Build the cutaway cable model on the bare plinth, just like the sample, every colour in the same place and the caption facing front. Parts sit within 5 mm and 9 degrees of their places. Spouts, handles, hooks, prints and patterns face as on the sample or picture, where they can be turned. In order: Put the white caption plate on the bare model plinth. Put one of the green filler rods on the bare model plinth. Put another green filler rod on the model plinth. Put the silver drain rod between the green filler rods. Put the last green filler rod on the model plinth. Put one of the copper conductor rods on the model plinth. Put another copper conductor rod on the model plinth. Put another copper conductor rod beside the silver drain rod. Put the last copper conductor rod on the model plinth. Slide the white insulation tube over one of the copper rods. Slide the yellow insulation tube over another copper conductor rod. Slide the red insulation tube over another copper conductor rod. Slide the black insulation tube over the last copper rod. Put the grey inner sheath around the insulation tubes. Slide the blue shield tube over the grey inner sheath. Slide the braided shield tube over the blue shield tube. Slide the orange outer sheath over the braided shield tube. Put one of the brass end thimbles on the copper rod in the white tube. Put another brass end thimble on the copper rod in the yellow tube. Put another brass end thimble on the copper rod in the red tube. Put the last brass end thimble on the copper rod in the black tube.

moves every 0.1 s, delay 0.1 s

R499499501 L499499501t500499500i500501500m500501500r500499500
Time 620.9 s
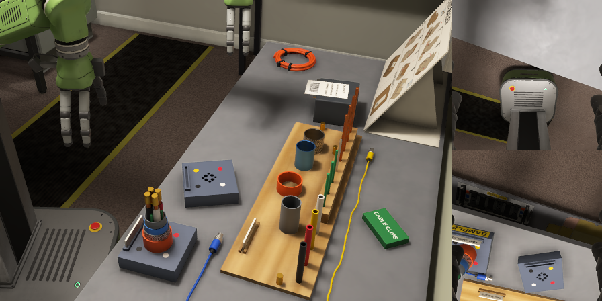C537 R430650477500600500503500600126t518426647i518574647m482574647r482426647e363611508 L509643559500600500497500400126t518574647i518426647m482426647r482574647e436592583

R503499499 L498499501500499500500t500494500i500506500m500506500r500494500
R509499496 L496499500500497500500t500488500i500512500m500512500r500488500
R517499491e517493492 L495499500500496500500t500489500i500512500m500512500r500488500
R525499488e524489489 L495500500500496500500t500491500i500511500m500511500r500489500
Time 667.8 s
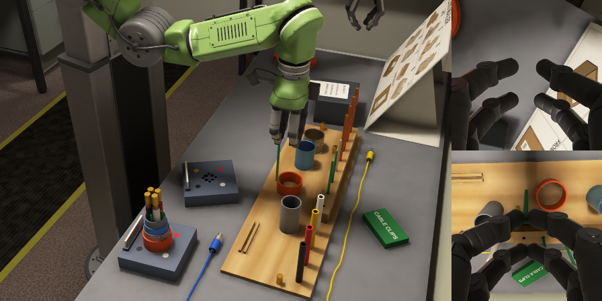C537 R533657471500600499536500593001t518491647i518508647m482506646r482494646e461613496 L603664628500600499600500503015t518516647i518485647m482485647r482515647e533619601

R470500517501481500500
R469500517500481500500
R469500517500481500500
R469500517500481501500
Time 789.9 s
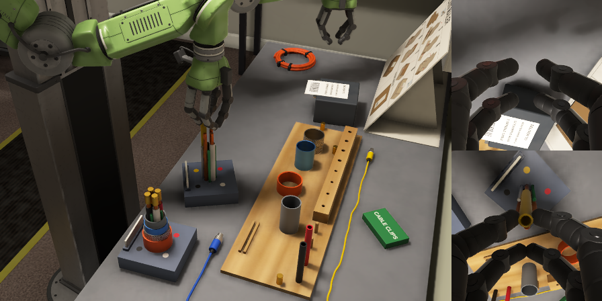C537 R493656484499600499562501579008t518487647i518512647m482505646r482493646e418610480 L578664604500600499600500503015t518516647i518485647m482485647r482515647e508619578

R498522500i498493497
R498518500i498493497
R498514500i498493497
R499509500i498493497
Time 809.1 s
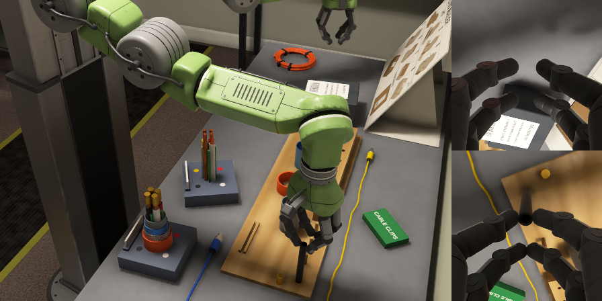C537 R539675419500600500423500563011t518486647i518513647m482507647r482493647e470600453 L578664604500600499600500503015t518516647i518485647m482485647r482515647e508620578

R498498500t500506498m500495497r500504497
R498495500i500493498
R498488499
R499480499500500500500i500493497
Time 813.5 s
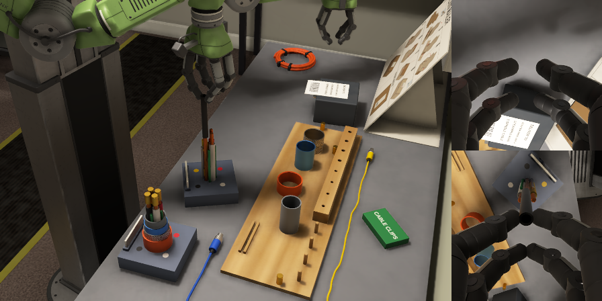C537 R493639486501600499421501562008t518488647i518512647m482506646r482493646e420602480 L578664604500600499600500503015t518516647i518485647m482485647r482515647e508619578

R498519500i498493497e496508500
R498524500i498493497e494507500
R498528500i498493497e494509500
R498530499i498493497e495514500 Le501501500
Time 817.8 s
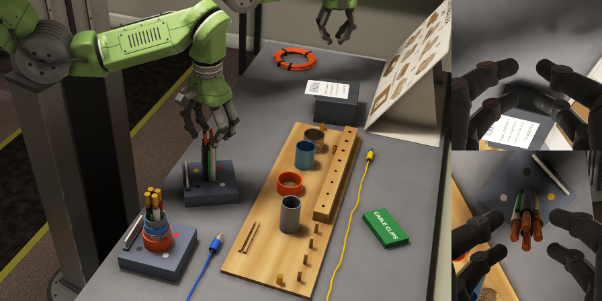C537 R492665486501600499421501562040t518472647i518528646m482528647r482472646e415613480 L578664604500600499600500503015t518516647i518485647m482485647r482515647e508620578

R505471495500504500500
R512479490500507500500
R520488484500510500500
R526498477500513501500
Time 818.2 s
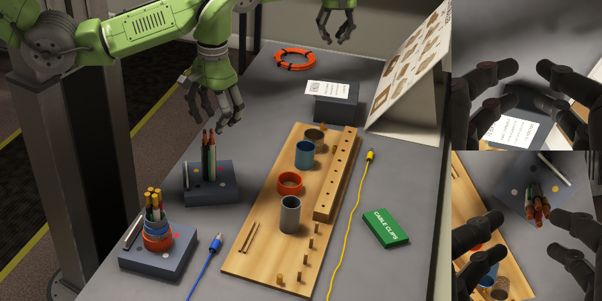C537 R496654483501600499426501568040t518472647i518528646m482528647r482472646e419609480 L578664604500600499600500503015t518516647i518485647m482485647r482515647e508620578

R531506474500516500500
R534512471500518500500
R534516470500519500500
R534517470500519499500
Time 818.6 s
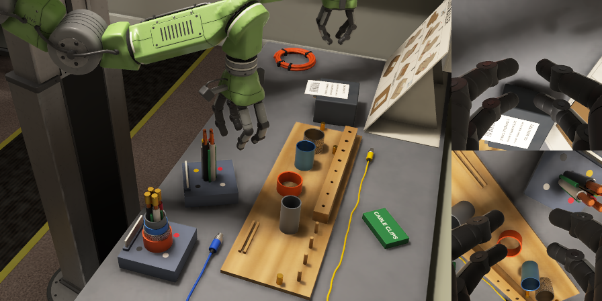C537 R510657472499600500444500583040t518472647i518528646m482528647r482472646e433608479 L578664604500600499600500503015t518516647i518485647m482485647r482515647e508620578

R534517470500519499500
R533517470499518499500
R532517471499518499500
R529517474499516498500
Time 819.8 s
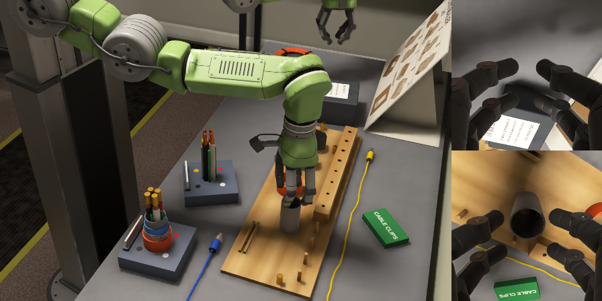C537 R535675451500600500486500599040t518472647i518528646m482528647r482472646e460606469 L578664604500600499600500503015t518516647i518485647m482485647r482515647e508620578

R499504500
R498509500
R498513500
R498514500
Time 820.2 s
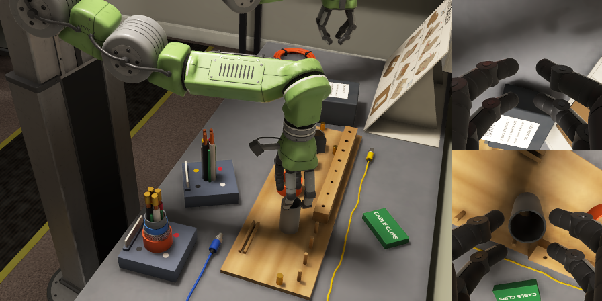C537 R535677451500600500486500599040t518472647i518528646m482528647r482472646e460606469 L578664604500600499600500503015t518516647i518485647m482485647r482515647e508620578

R499512500
R499508500
R499503500
hold
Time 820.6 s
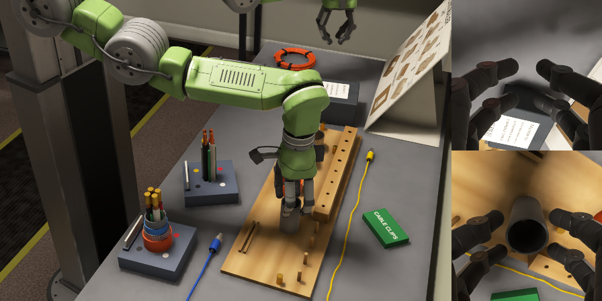C537 R535682451500600500486500599040t518472647i518528646m482528647r482472646e460607469 L578664604500600499600500503015t518516647i518485647m482485647r482515647e508620578

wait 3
Rt500503500i500498500m500497500r500502500
Rt500505500i500495500m500495500r500504500
Rt500505500r500504500
Rt500505500i500495500m500495500r500504500
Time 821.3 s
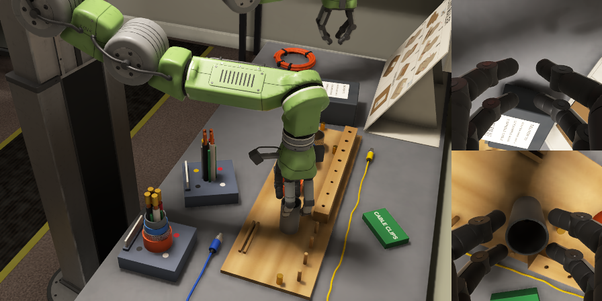C537 R535683451500600500486500599035t518475647i518526646m482526647r482474646e460608469 L578664604500600499600500503015t518516647i518485647m482485647r482515647e508620578

R498500500t500505500i500495500m500495500r500504500
Rt500505500m500495500r500504500
Rt500505500i500496500m500495500r500504500
Rt500499500i500495500m500501500r500504500
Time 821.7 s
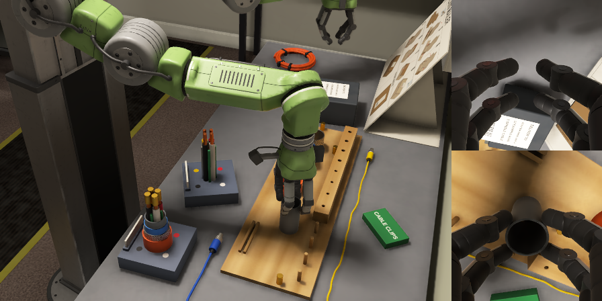C537 R534683451500600500486500599025t518480647i518521646m482521647r482478646e460608469 L578664604500600499600500503015t518516647i518485647m482485647r482515647e508620578

Rt500499500i500501500m500501500r500504500
Rt500504499i500498499m500496499r500502500
Rt500508498i500493498m500491498r500506498
Rt500506498i500493498m500492498r500505498
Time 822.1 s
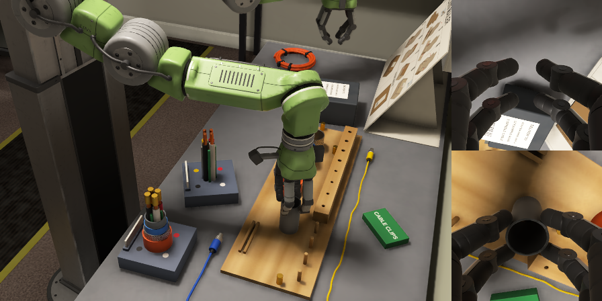C537 R534683451500600500486500599024t518480647i518520647m482521647r482480647e460608469 L578664604500600499600500503015t518516647i518485647m482485647r482515647e508620578

R499499500i500494498
R499496500r500504499
R499491500m500494498
R497484501
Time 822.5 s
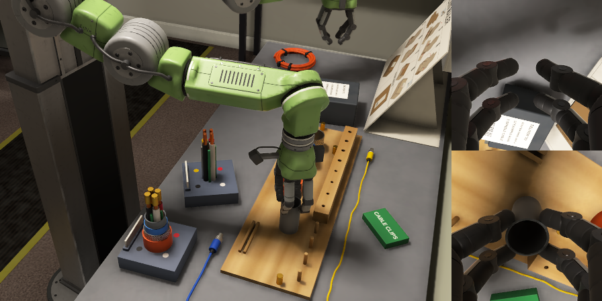C537 R535682451500600500486500599021t519482647i518519646m482519647r482481646e460608469 L578664604500600499600500503015t518516647i518485647m482485647r482515647e508620578

R494478503
R487472509
R479468516r500505498e480501508
R472465521500501500500t500505499i500494499m500493498r500506498e474503511
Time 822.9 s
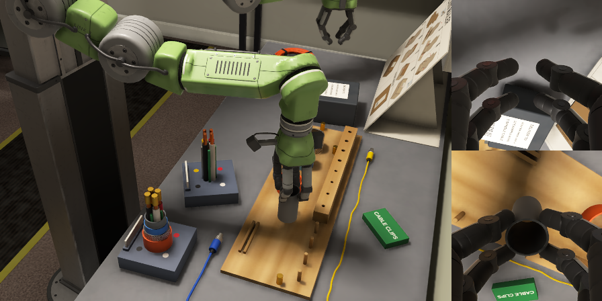C537 R533674453500600500486500599021t519482647i518519646m482519647r482481646e457607470 L578664604500600499600500503015t518516647i518485647m482485647r482515647e508620578

R469464524e472498511
R467464526i500494498
R467465526t499505498
R467465526
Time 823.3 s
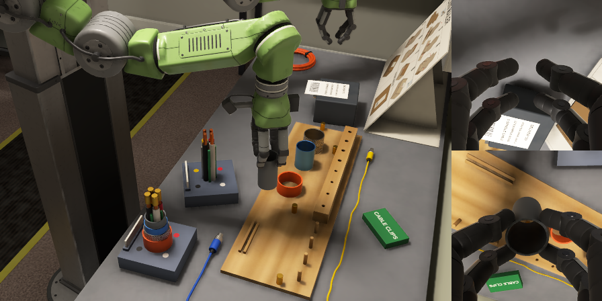C537 R521659463501600499487501599021t519482647i518519647m482519647r482481646e444606475 L578664604500600499600500503015t518516647i518485647m482485647r482515647e508619578

R467464527
R467465526501501501500
R467468526
R468479525e477493504
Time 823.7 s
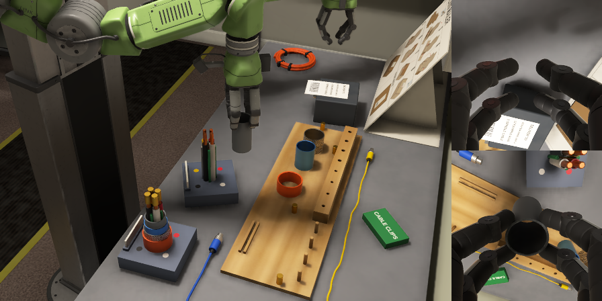C537 R507644474501600499488501599021t518482647i518519646m482519647r482481646e432601479 L578664604500600499600500503015t518516647i518485647m482485647r482515647e508619578

R471490524e480502503
R478502518e484505502
R485508512e489505501
R490509506e494506500 Le501500500
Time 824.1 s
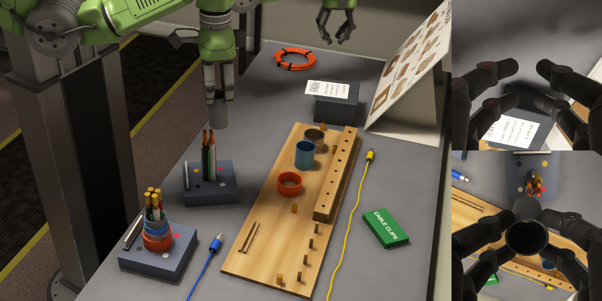C537 R497638483501600499488501599021t518482647i518519646m482519647r482481646e422600480 L578664604500600499600500503015t518516647i518485647m482485647r482515647e508620578

R495505503
hold
R498501500
hold
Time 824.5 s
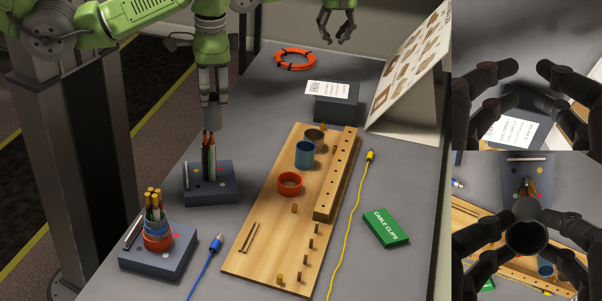C537 R494641485500600500488500599021t518482647i518519646m482519647r482481646e420602480 L578664604500600499600500503015t518516647i518485647m482485647r482515647e508620578

hold
R495503499
R493506499500501500500
R492508499
R493508499500500500500
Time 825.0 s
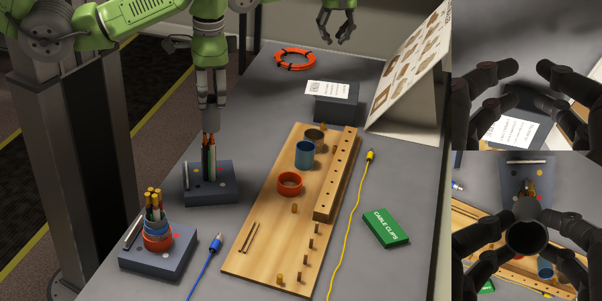C537 R493642485500600500488500599021t518482647i518519646m482519647r482481646e419603480 L578664604500600499600500503015t518516647i518485647m482485647r482515647e508620578

R495510499
R498510499
R498511499
R498510500
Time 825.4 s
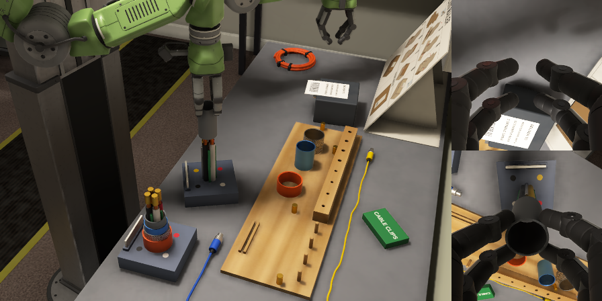C537 R491647485500600500488500599021t518482647i518519646m482519647r482481646e417605480 L578664604500600499600500503015t518516647i518485647m482485647r482515647e508620578

R499508500
R499506500
R499505500
R498506500
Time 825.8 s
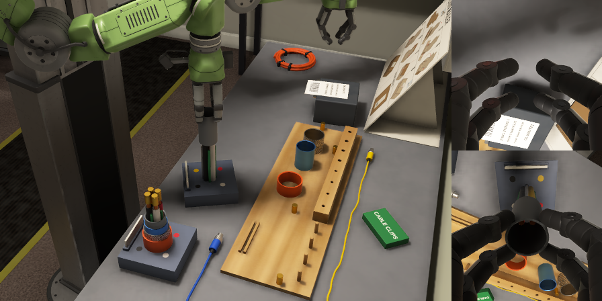C537 R491650485500600500488500599021t518482647i518519646m482519647r482481646e417607480 L578664604500600499600500503015t518516647i518485647m482485647r482515647e508620578

R498506500
R498506499
R498506499
R499506500
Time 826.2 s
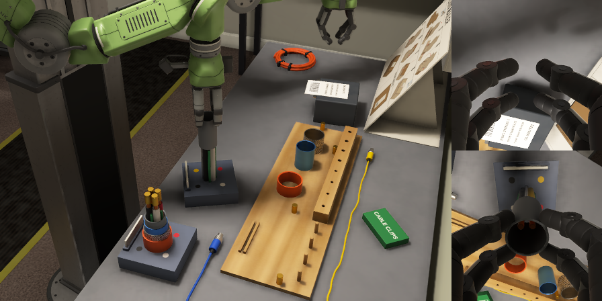C537 R491653485500600500488500599021t518482647i518519646m482519647r482481646e416609480 L578664604500600499600500503015t518516647i518485647m482485647r482515647e508620578

R499507500
R498510499
R498514499
R498518500
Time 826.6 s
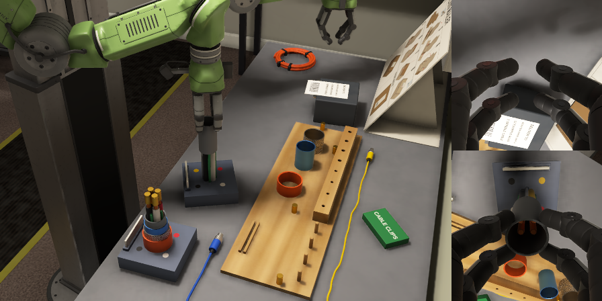C537 R491657485500600500488500599021t518482647i518519646m482519647r482481646e416610480 L578664604500600499600500503015t518516647i518485647m482485647r482515647e508620578

R499521500
R499522500
R499523500
R499523500
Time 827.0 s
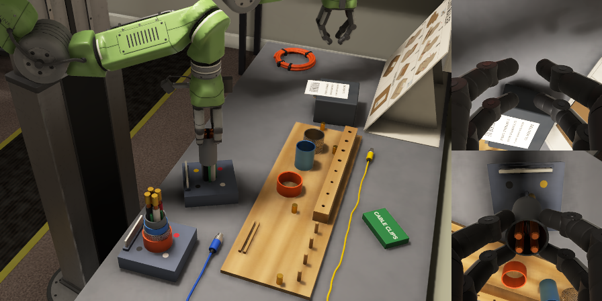C537 R491666485500600500488500599021t518482647i518519646m482519647r482481646e415614480 L578664604500600499600500503015t518516647i518485647m482485647r482515647e508620578

R498520499
R498516499
R498512500
R498508500
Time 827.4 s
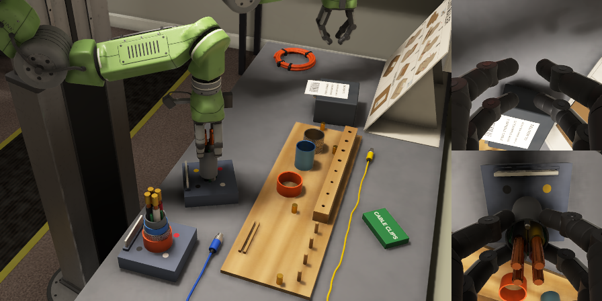C537 R491674485500600500488500599021t518482647i518519646m482519647r482481646e414616480 L578664604500600499600500503015t518516647i518485647m482485647r482515647e508620578

hold
R499500500
hold
hold
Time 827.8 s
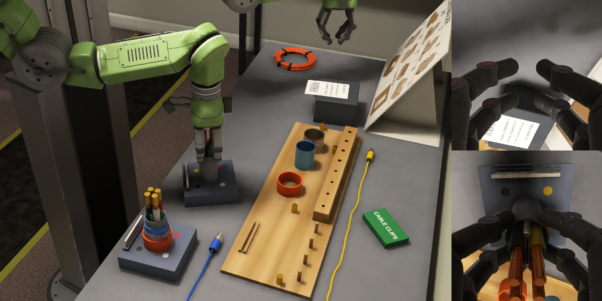C537 R491676485500600500488500599021t518482647i518519646m482519647r482481646e414617480 L578664604500600499600500503015t518516647i518485647m482485647r482515647e508620578

Rt500504499i500496499m500494498r500504499
Rt500501500i500499500m500498500r500501500
Rt500499500i500501500m500501500r500499500
Rt500499500i500501500m500502500r500499500
Rt500498500i500502500m500502500r500498500
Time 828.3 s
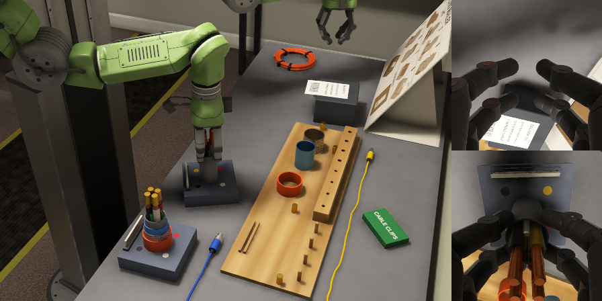C537 R491676485500600500488500599023t519481647i518520647m482520647r482480646e414617480 L578664604500600499600500503015t518516647i518485647m482485647r482515647e508620578

Rt500498500i500502500m500502500r500497500
Rt500493500i500506500m500506500r500494500
Rt500489500i500510500m500510500r500489500
Ri500508500r500492500
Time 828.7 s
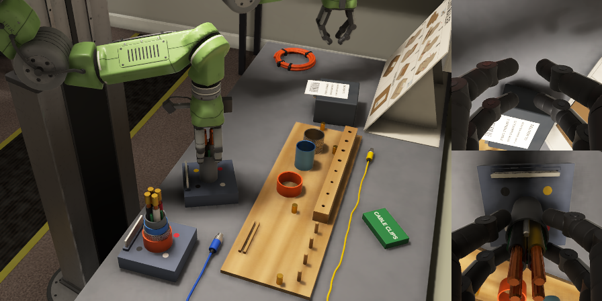C537 R491676485500600500488500599027t519479647i518522647m482522647r482478647e414617480 L578664604500600499600500503015t518516647i518485647m482485647r482515647e508620578

hold
Ri500502500
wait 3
R499499499
R499495499
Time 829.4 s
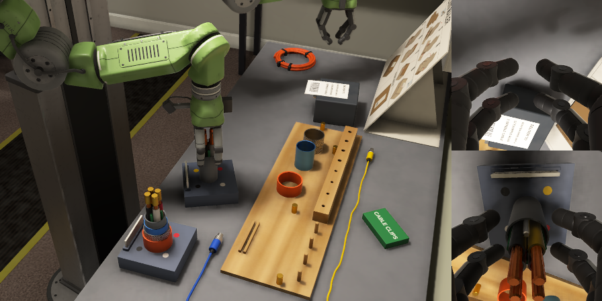C537 R491676485500600500488500599046t519469647i518531647m482531647r482469647e414617480 L578664604500600499600500503015t518516647i518485647m482485647r482515647e508620578

R499490500
R498483500
R498476500
R499467500
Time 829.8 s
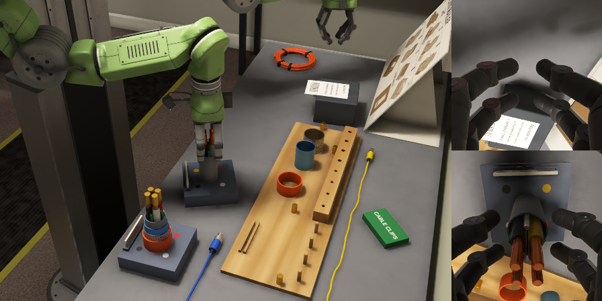C537 R491674485500600500488500599046t519469647i518531647m482531647r482469647e414616480 L578664604500600499600500503015t518516647i518485647m482485647r482515647e508620578

R500463500
R504466501500499500500
R511474503500498501500
R521485507500497501500
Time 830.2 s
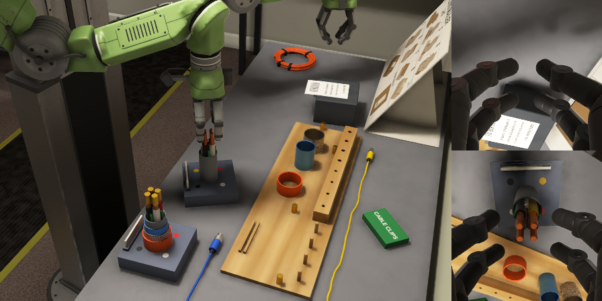C537 R492658485501600500488500599046t519469647i518531647m482531647r482469647e416611480 L578664604500600499600500503015t518516647i518485647m482485647r482515647e508620578

R529496510500495500500
R536506513500494500500
R541513514500493500500
R544517515500492499500
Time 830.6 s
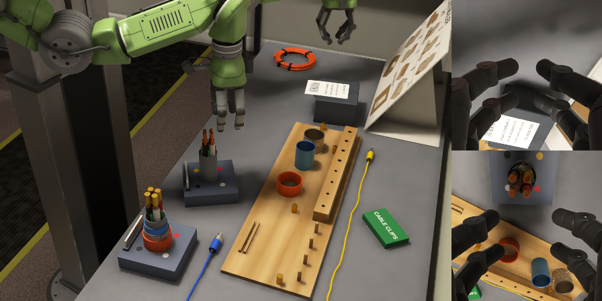C537 R501655488500600500483500598046t519469647i518531647m482531647r482469647e429609481 L578664604500600499600500503015t518516647i518485647m482485647r482515647e508620578

R545518516501492499500
R546518516501492499500
R546518516500492498500
R546518516500492498500
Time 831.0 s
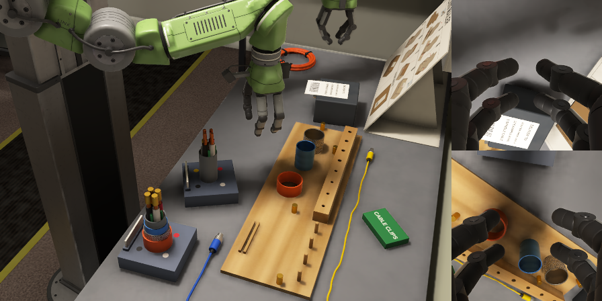C537 R521663495498600500472499596046t519469647i518531647m482531647r482469647e448609485 L578664604500600499600500503015t518516647i518485647m482485647r482515647e508620578

R544518515500493498500
R539517513500493498500
R532517511500494498500
R521518507500496498500
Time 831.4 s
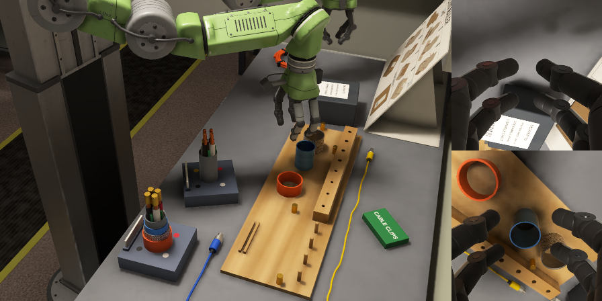C537 R542671502499600500460500592046t519469647i518531647m482531647r482469647e466604489 L578664604500600499600500503015t518516647i518485647m482485647r482515647e508620578

R510517503
R502513501
R500508500
hold
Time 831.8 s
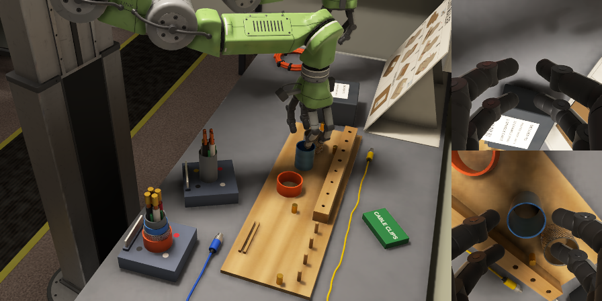C537 R548678504499600500457500590046t519469647i518531647m482531647r482469647e473601491 L578664604500600499600500503015t518516647i518485647m482485647r482515647e508620578

hold
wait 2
R498499500
hold
hold
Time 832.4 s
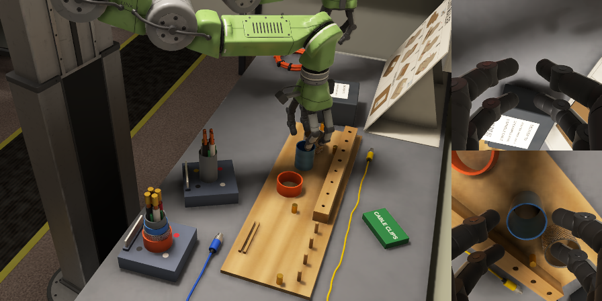C537 R549679504500600500457500590046t519469647i518531647m482531647r482469647e473601491 L578664604500600499600500503015t518516647i518485647m482485647r482515647e508620578

hold
R498503499501499500500
R498509499
R498513499
R498513500
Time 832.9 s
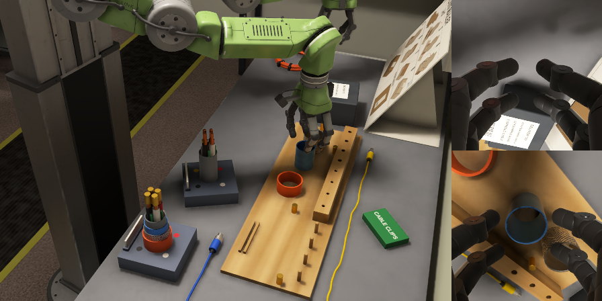C537 R548682504500600501456499590046t519469647i518531647m482531647r482469647e474602490 L578664604500600499600500503015t518516647i518485647m482485647r482515647e508620578

R498511500
R498508500
hold
R498501499
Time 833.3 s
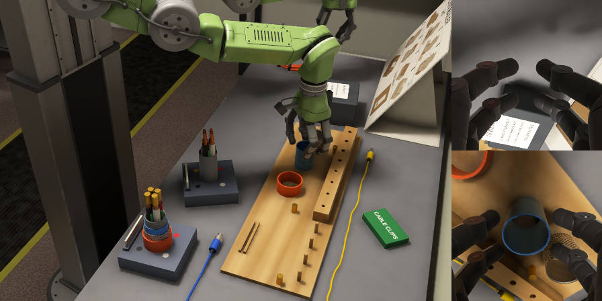C537 R548686504500600501456499590046t519469647i518531647m482531647r482469647e475602491 L578664604500600499600500503015t518516647i518485647m482485647r482515647e508620578

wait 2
Rt500504500i500497500m500496500r500503500
Rt500506500i500495500m500494500r500505500
Rt500506500i500495500
Rt500506500i500495500m500494500r500505500
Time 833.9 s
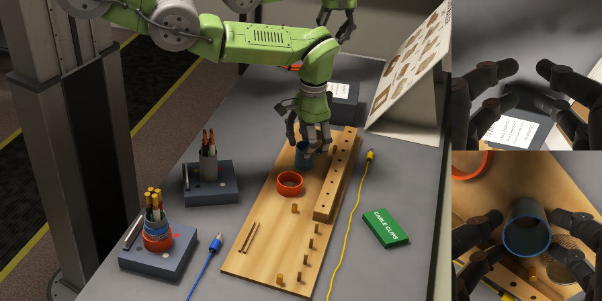C537 R548686504500600500457500590039t519473647i518528647m482527647r482472647e475602491 L578664604500600499600500503015t518516647i518485647m482485647r482515647e508620578

Rt500506500i500495500m500494500r500505500
Rt500506500i500495500m500494500r500505500
Rt500502499i500495500m500499499r500505500
Rt500503499i500499500m500498499r500501500
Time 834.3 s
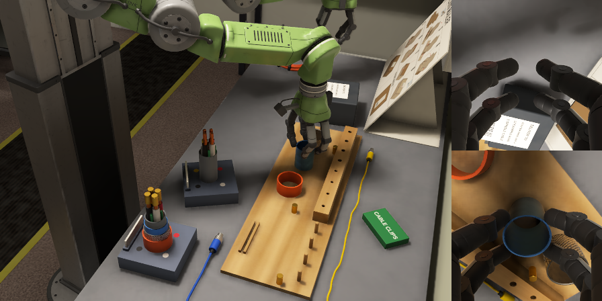C537 R548686504500600500456500590029t519478648i518524647m482523647r482477647e475602491 L578664604500600499600500503015t518516647i518485647m482485647r482515647e508620578

Rt500506498i500494498m500492497r500505498
Rt500507498i500492498m500490498r500506498
R498498500
R498495500i500493498m500492498
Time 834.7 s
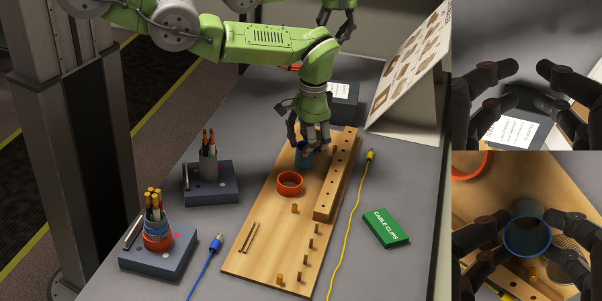C537 R548687504500600500456500590028t519479647i518523647m482522647r482478646e475602491 L578664604500600499600500503015t518516647i518485647m482485647r482515647e508620578

R498491500
R496483499
R492475497500501500500
R482471494500503500500
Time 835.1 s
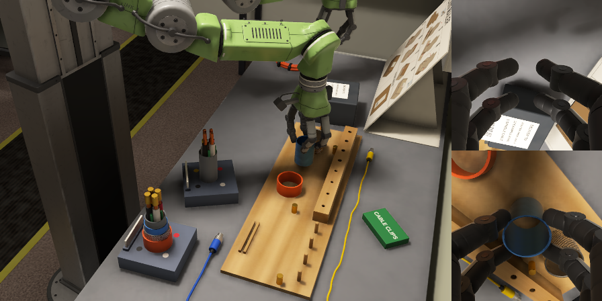C537 R548682504500600500457500590028t519479647i518522647m482522647r482478646e473602490 L578664604500600499600500503015t518516647i518485647m482485647r482515647e508620578

R472469490500505500500e471513493
R463467487500506501500e465515492
R458465486500507501500e464510491
R456465485500507501500e464503492
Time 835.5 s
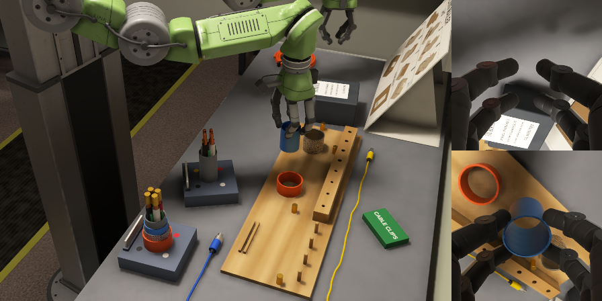C537 R536668500501600500463500593028t519479647i518522647m482522647r482478646e461608487 L578664604500600499600500503015t518516647i518485647m482485647r482515647e508619578

R457466485500507501500
R457466485500508501500
R457465485500508501500
R457466485500507502500
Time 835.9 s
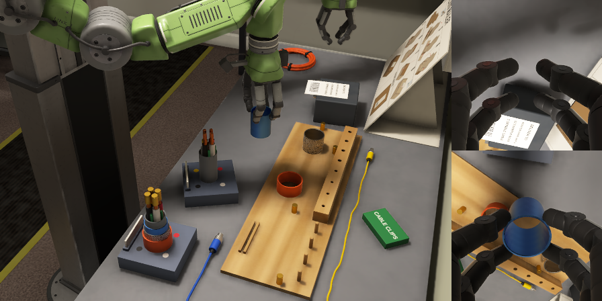C537 R518654494501600501474500596028t519479647i518522647m482522647r482478646e444608484 L578664604500600499600500503015t518516647i518485647m482485647r482515647e508619578

R457469485500507502500
R459477486500507501500e465482495
R463487487500507501500
R471500490500505502500
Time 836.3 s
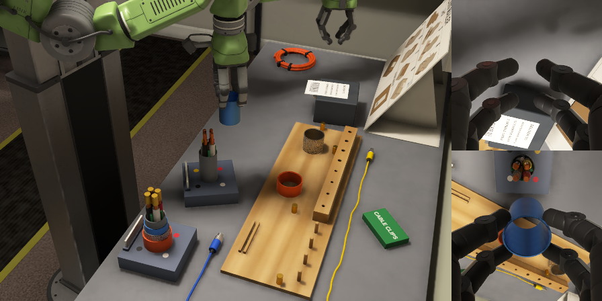C537 R501642488501600501483500599028t519479647i518522647m482522647r482478646e428603481 L578664604500600499600500503015t518516647i518485647m482485647r482515647e508619578

R479508493500503502500
R488509496500502501500
R495506498
hold
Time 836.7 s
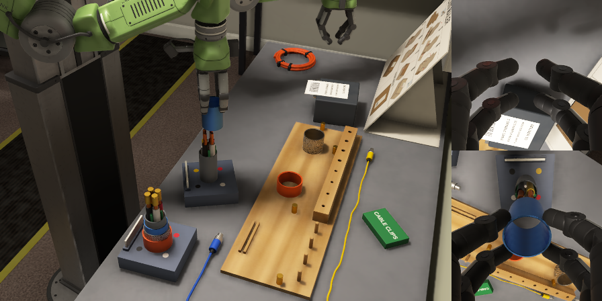C537 R494644485500600501488499599028t519479647i518522647m482522647r482478646e420602480 L578664604500600499600500503015t518516647i518485647m482485647r482515647e508619578

hold
hold
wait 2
R496503499499500500500
R494507499
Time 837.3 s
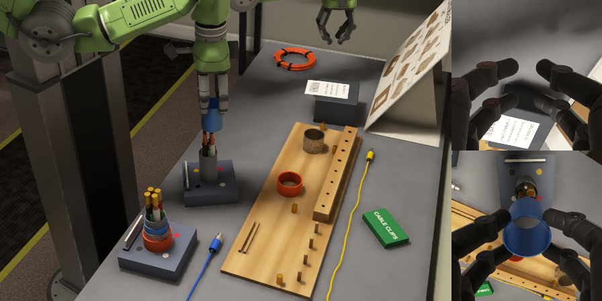C537 R494645485500600501488499599028t519479647i518522647m482522647r482478646e420603480 L578664604500600499600500503015t518516647i518485647m482485647r482515647e508619578

R491511499
R491511499
R494513500
R497515500
